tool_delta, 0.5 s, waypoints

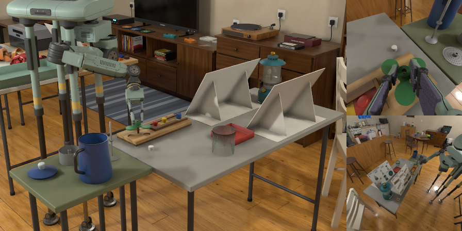R -171 823 2044, 13 67 -73, -98 0 -18, 26. Base. Camera 920, 0 37 93, 100 0 0

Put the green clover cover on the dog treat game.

R491500508500500500486 B500500500
